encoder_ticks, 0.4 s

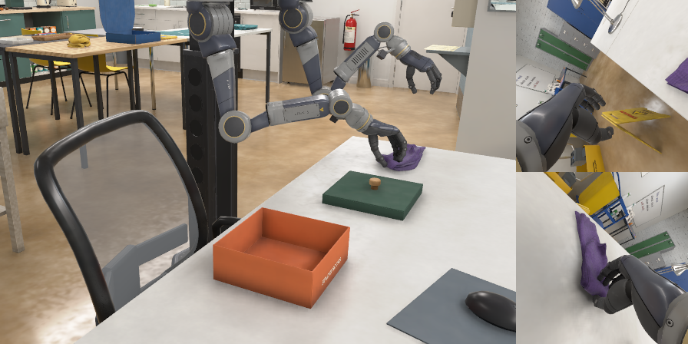R joints 0 24 -37 81 21 -48 -34, 537 71 19, 40 3 -92, 43 88 21, 28, tips 14 25 124, 21 69 125, 4 66 125, -13 63 122, -27 67 109. L joints 23 26 8 113 4 -91 -33, 478 415 172, 12 31 -94, -99 -4 -14, 46, tips 15 -17 124, 21 -77 126, 4 -77 125, -13 -78 122, -28 -80 109. Torso joints 527. Base. Camera 1144 -1313 504, -59 74 -34, 78 63 2
2048,2322,1628,2973,2292,1499,1663,28,14,25,124,21,69,125,4,66,125,-13,63,122,-27,67,109,2312,2345,2144,3329,2099,1016,1673,46,15,-17,124,21,-77,126,4,-77,125,-13,-78,122,-28,-80,109,527,0,0,2048

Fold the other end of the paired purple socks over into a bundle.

2040,2329,1628,2963,2293,1503,1669,16,15,31,124,21,62,125,4,60,125,-13,53,122,-27,59,109,2312,2345,2144,3329,2099,1016,1673,46,15,-16,124,21,-77,126,4,-77,125,-13,-78,121,-27,-79,109,527,0,0,2048
